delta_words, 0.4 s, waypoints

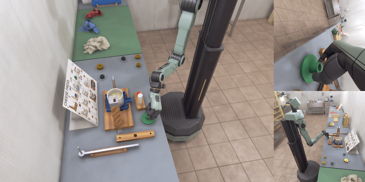R 53 1075 720, -49 85 -19, 36 0 -93, 22, tips 20 27 149, 20 84 150, 8 53 90, -13 48 80. Base. Camera 1969, -2 75 66, 100 3 0

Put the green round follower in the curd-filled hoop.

R close 18t501516496i502484496m500500497r500500497
